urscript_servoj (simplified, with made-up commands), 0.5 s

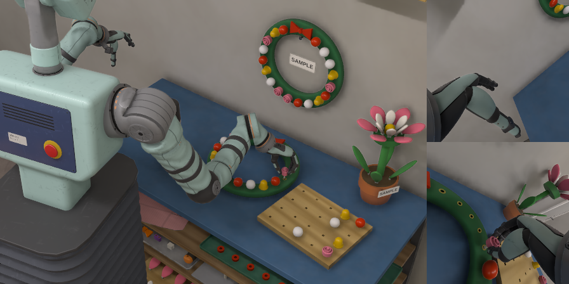R joints 20 17 6 79 3 -96 94, 480 -450 747, -5 -14 -99, 39 -91 11, 13, tips 12 26 104, 20 53 105, 5 51 105. L joints 36 17 -12 108 41 -97 47, 570 146 970, 25 -5 -97, -95 16 -26, 81, tips 13 10 103, 18 -89 104, 3 -90 105. Torso joints 272. Base. Camera -930 -814 2021, 72 31 -63, 39 -92 0
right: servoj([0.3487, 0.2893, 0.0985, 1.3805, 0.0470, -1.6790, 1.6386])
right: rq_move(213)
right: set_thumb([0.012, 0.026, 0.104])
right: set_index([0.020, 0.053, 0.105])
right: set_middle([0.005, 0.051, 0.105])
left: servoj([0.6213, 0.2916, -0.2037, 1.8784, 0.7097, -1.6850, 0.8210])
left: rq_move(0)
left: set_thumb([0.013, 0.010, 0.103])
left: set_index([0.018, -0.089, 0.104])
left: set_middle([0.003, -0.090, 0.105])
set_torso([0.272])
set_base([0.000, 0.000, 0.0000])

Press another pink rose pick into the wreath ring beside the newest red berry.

right: servoj([0.3506, 0.2915, 0.0898, 1.3512, 0.0353, -1.6514, 1.6463])
right: rq_move(254)
right: set_thumb([0.014, 0.045, 0.097])
right: set_index([0.019, 0.044, 0.102])
right: set_middle([0.005, 0.043, 0.101])
left: servoj([0.6216, 0.2916, -0.2038, 1.8776, 0.7096, -1.6845, 0.8209])
set_base([0.000, 0.000, -0.0004])
